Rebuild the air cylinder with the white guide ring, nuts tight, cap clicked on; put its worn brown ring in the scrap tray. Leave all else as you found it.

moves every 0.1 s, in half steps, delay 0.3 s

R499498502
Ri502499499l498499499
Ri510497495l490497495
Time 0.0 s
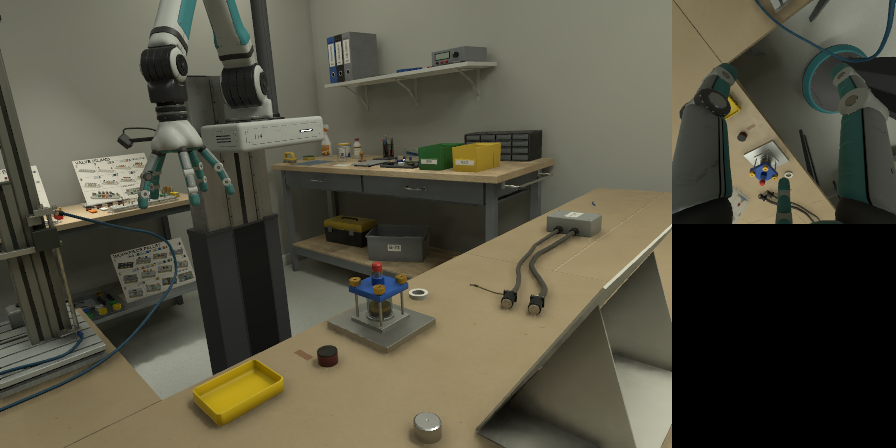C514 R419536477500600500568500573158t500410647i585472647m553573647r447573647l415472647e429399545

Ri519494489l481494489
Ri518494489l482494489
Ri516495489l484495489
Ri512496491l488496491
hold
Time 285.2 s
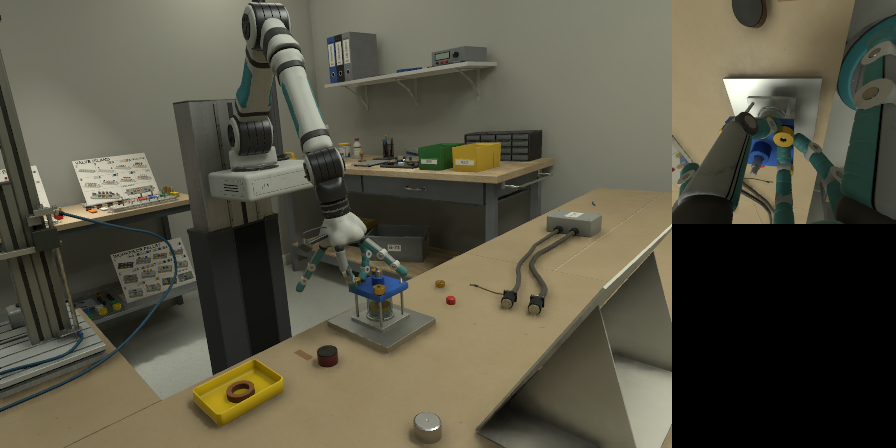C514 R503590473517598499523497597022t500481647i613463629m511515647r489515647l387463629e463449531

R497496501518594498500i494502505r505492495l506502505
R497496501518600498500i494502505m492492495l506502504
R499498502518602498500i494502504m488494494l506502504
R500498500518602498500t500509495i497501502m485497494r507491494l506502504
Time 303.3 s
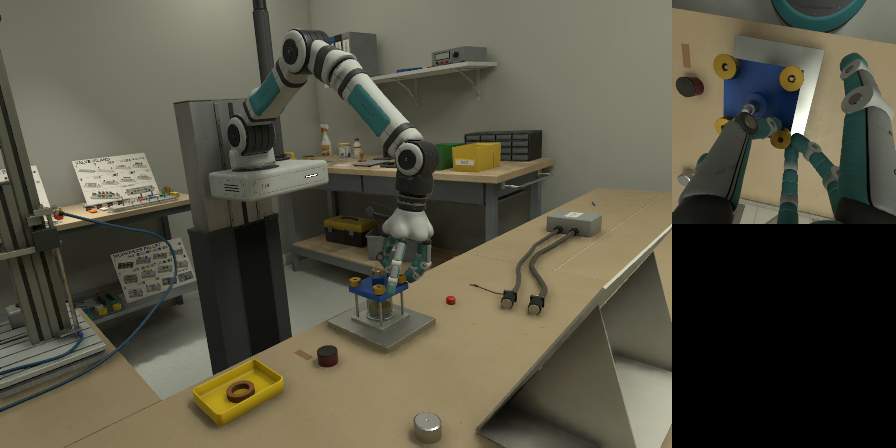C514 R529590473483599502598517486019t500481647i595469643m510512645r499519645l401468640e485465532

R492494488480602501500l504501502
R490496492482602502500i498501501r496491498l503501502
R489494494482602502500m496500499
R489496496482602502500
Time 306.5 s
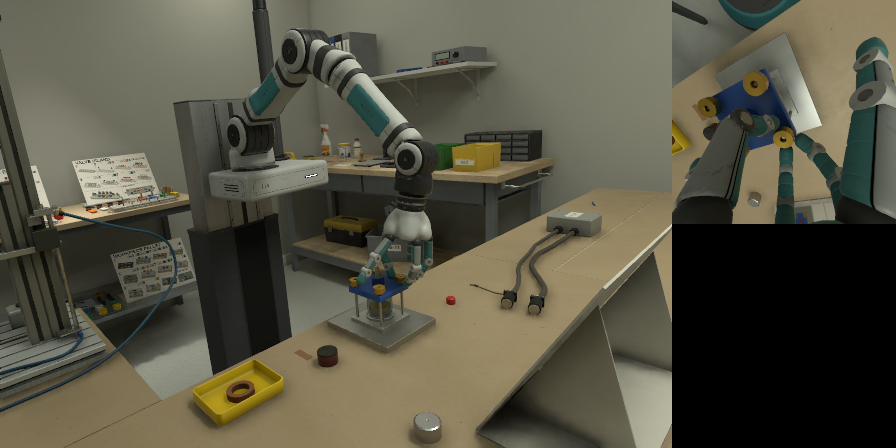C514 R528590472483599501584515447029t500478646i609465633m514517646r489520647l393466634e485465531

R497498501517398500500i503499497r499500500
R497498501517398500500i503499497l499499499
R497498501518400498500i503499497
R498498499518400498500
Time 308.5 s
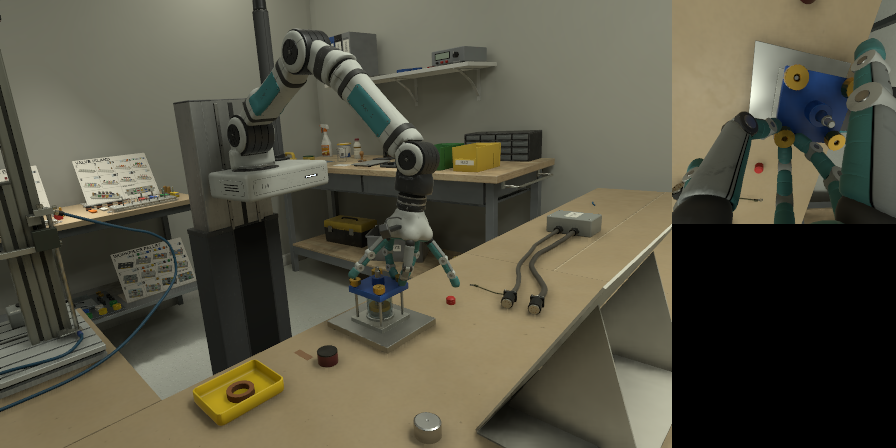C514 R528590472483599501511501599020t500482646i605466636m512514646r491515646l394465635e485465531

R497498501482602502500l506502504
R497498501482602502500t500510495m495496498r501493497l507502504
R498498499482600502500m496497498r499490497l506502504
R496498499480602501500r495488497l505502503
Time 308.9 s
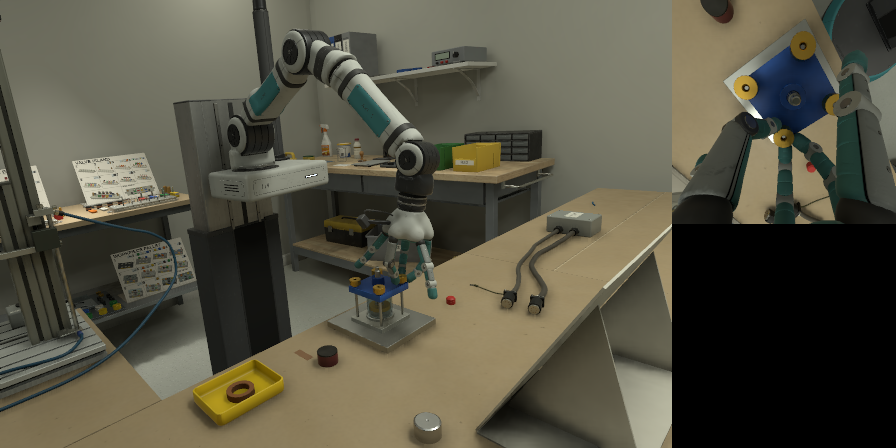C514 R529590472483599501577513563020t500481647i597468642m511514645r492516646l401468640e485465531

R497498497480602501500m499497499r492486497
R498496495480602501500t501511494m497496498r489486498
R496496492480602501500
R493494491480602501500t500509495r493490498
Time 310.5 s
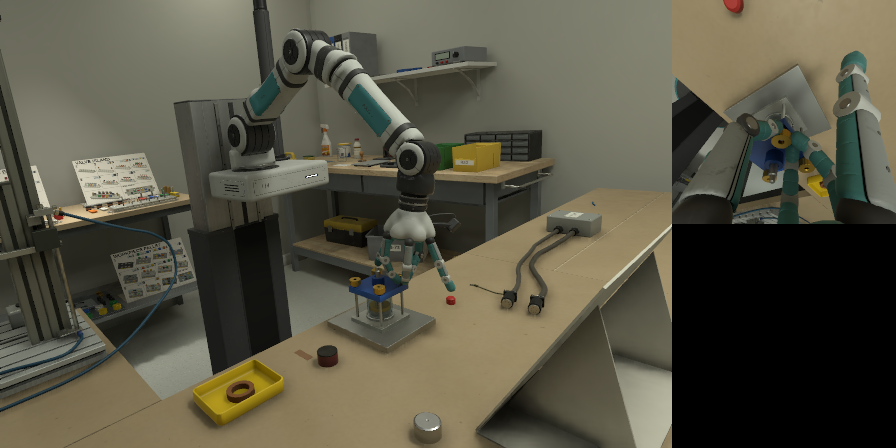C514 R529590471483599501425488435017t500484646i597468642m511510644r500519645l409470645e485465531

R493500508482602502500t500499500i501500500m500500499r499500500
R495498509493548502500r499500500
R498500506506466500500i502499499m499501499r498500500
R499502504515414499500t500500499r498501500
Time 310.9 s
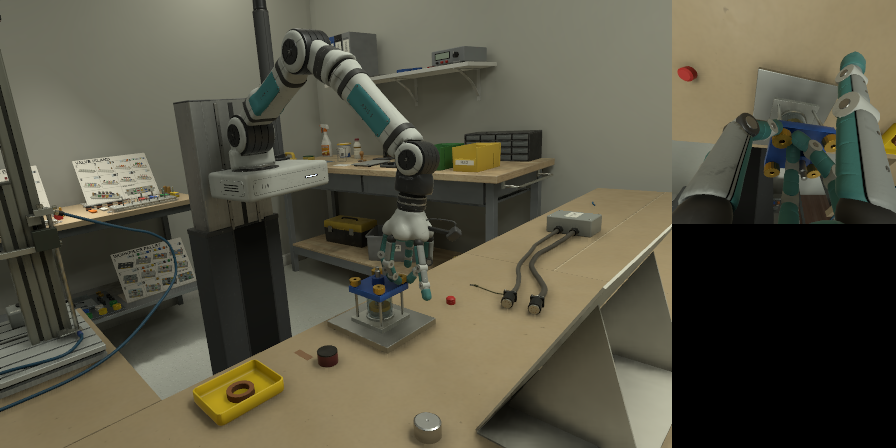C514 R529590471483599500402483507019t500483646i595469643m513510645r501520645l409470645e485465531

R499500504519398501500t500498499i502499499m499503499r496502500l497499499
R497500503517396500500t500496500m500503500r496503501
R497498501518398498500t500497500m501502500
R497498501518398498500m501501500r499501500
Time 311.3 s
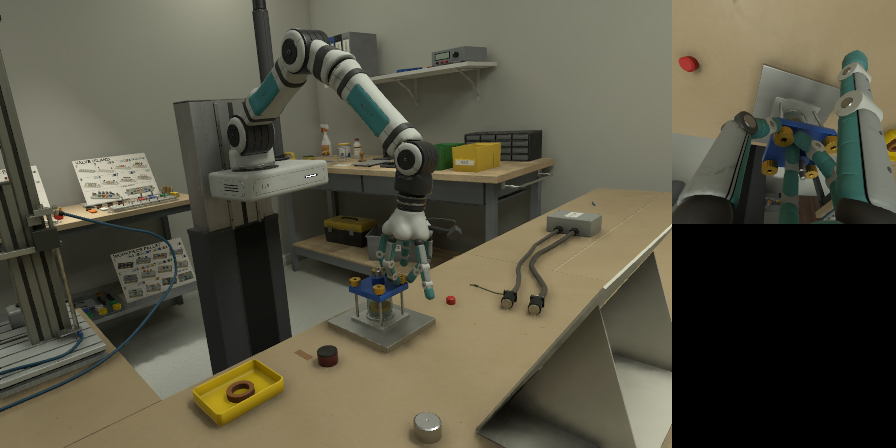C514 R528590472483599501403484480023t500481646i597468642m514513645r499521645l409470645e485465531

R500498500517398500500l499500499
R500498500517398500500i507498495m500501501r496498500l492497494
R498498499518400498500i508498494m499502501r494497501l491497493
R496498500518400498500m499502501r493497501l490497493
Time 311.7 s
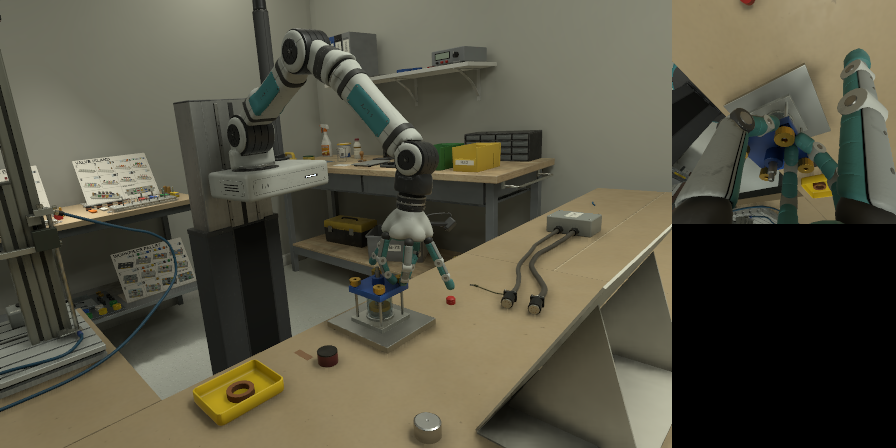C514 R528590472483599501446491416028t500478646i598468641m515515645r496523645l406469644e485465531

R497498501518398498500i504499496m499502501r495498501l488496491
R497498501517398500500
R498498499517398500500i504498496r498500500l494498494
R498498499518398498500i505498496r499500500l497499497
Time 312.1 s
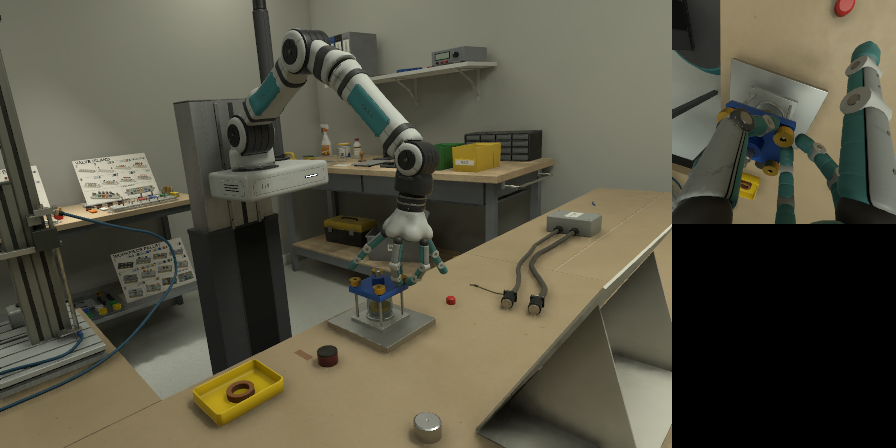C514 R528590472483599501519504402028t500477646i604466637m514517646r489519646l396466637e485465531

R497498501518400498500
R497498501517400500500
R499498502517398500500i504499496
R499498502518398498500i504499496
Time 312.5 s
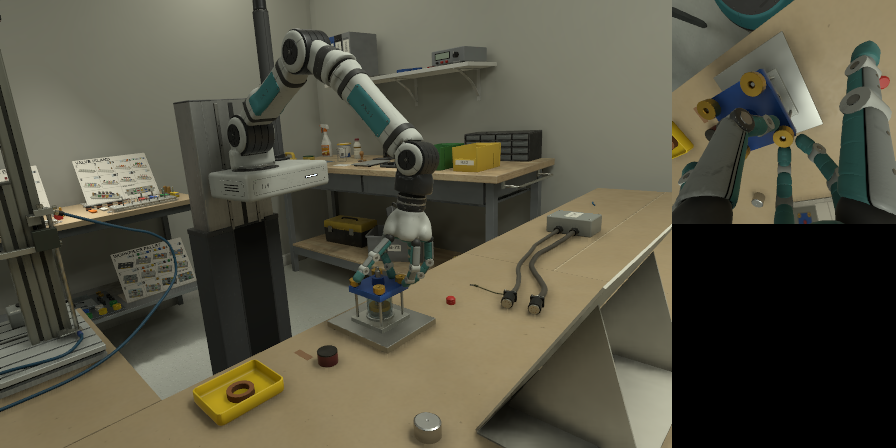C514 R528590472483599501582514444029t500477646i605466636m514518646r487519646l388464630e485465531

R497498501518398498500
R496498499517400500500i505498495
R498498499517400500500
R497498501518398498500
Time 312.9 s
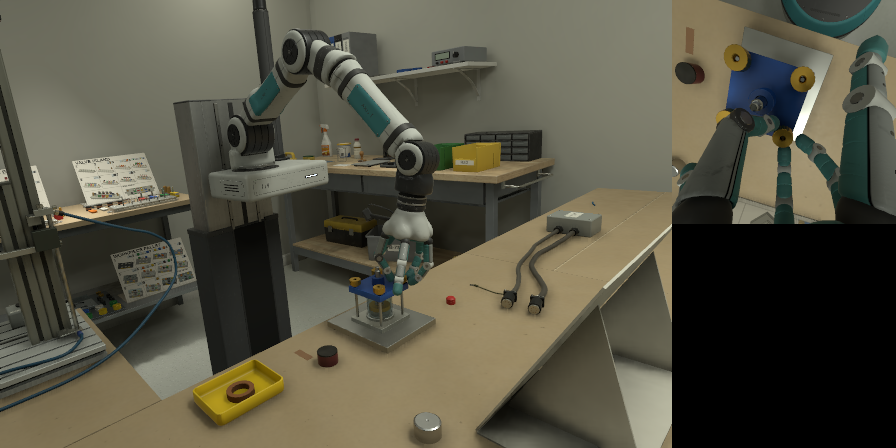C514 R529590472483599501597516518029t500477646i608465634m514519646r487519646l387463629e485465531

R497498501518398498500i502499498
R497498501518398498500i502499498
R497498501518398498500t500502500i504499496m498498500r501498500
R497498501517400500500t500504500m497496500r502496500
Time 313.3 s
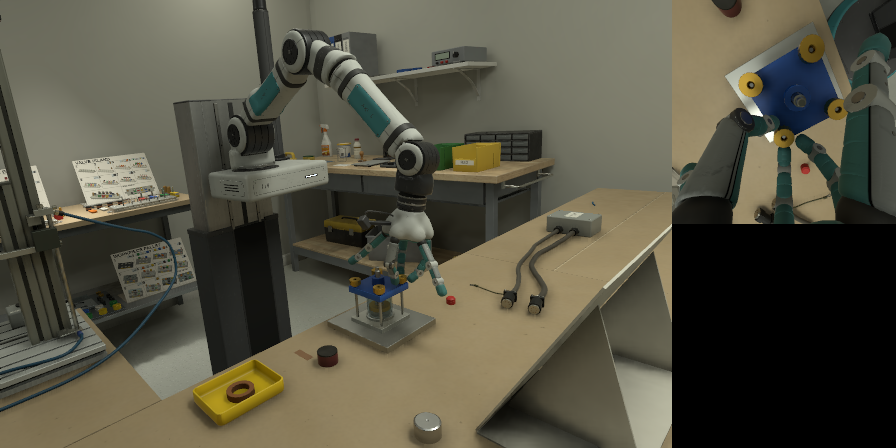C514 R528590472483599501557509582029t500477646i609464633m514519646r487519646l387463629e485465531

R498498499515406499500
R500498500510442497500t500504500m497496500r503496500
R497498501503480499500t500499500m500499500r503496500
Rt500501500m499498499r501500500
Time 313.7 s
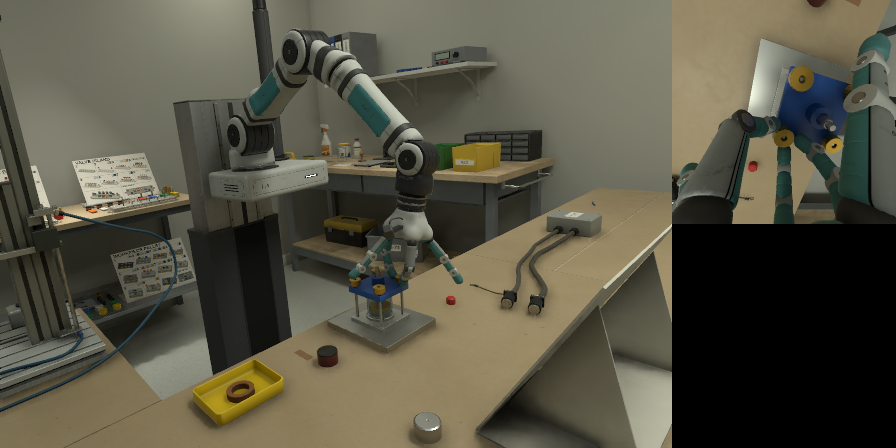C514 R528590472482598501493498600026t500479646i609464633m512517647r488517646l387463629e485465531

R497500501500500500500t500504498i503499497m498496498r502498498l501500501
Rt500508497i499500500m496494497r503497497l506502505
R498498499500508500500t500508496i496501503r504496497
R498498499494544500500i495502504m496494496l506502505
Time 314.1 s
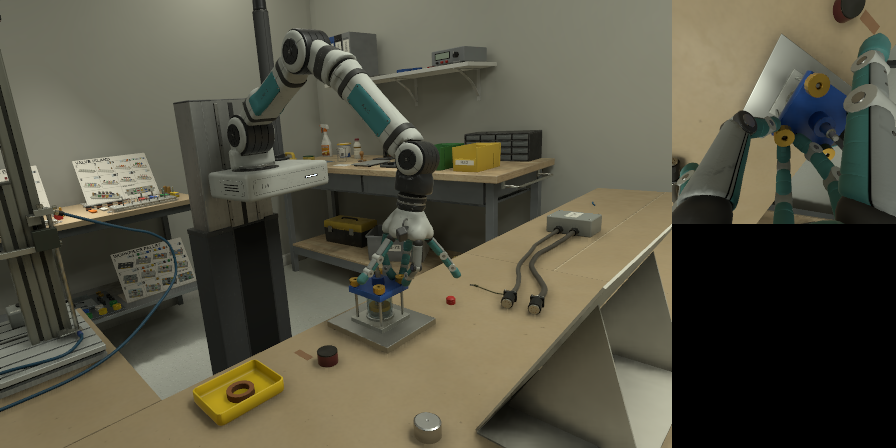C514 R528590472483598501467494594022t500480647i609464633m511516647r489515647l387463629e485465532

R498498499485580501500i497501503r504495497l506502505
R497498501482598502500t500507496i499501501m495493496r503494497l506502505
R497498501483600500500t500509496i499500500m494493496r503493496l506502504
R498498499483602500500t500510495r504492496l506502504
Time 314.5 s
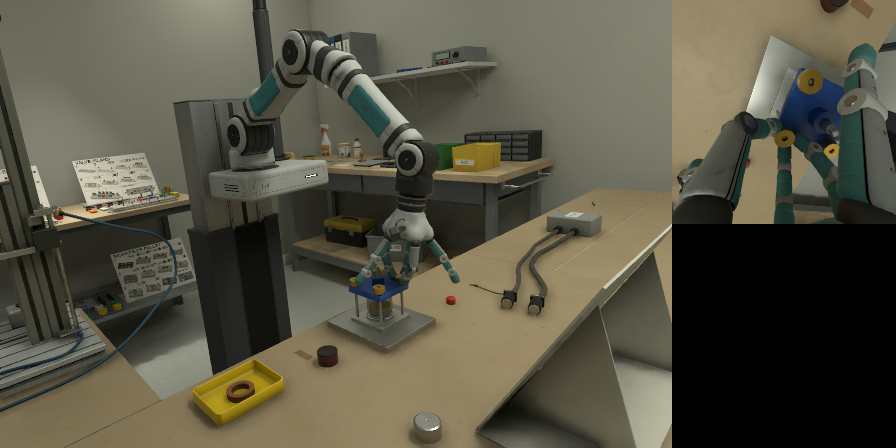C514 R528590472483599501489497599020t500482646i601467639m511515647r490515646l394465634e485465531

R496498499482602502500i498501501r503493496l506502504
R496498500482602502500t500511494i495502503l507502504
R497498501482602502500i494502504m493494496r502492496l507502504
R496498499482602502500r500489496
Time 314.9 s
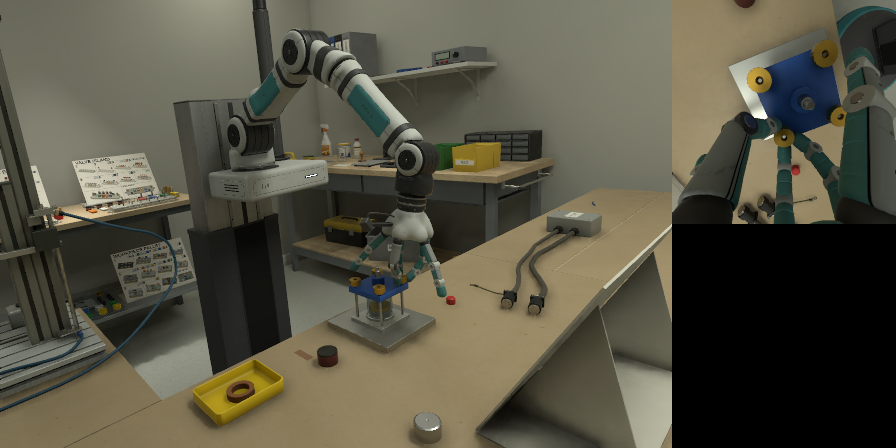C514 R529590472483599501561509579020t500481647i599467640m511514646r491514646l401468640e485465531

R496498499480602501500i497501502m495495497r496487496l504502502
R497498497480602501500i499500500m497495497r493484496
R498496495482602502500t501511494m496495497r489484497l502501501
R496496492482602502500t501512493m495495496
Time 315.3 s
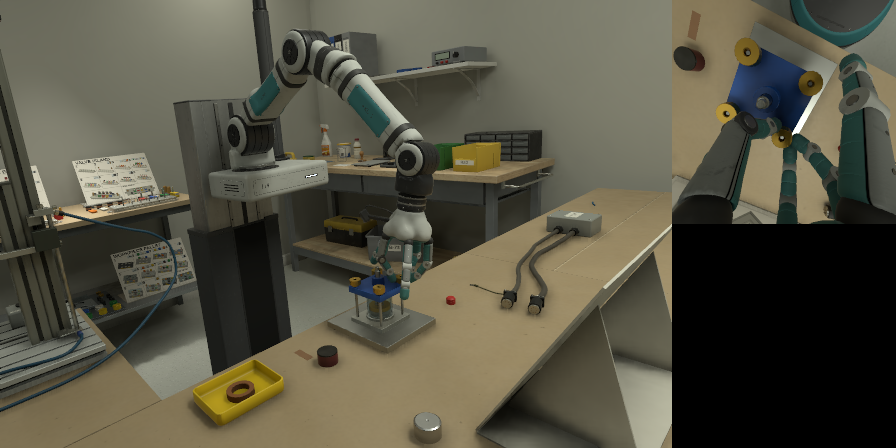C514 R528590473483599502598517513020t500481647i594469643m509513646r497519645l408470644e485465531

R495494492480602501500t501512494i498501501l501500500
R491494490480602501500t500509495i497501501m495499498r493489498
R490496492480602501500t500508496r498491497
R488496493482602504500i497501501m496499499r499491497
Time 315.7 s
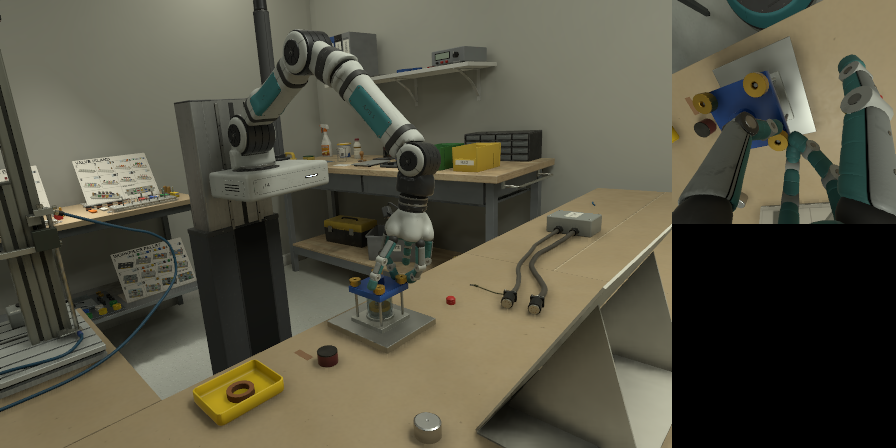C514 R530591474483599502579515440014t500484645i593469643m510507643r502518643l410471645e486466532

R489496496482602502500
R488496498482602502500
R488496498482602502500t500507496m492500498
R489498500482602502500
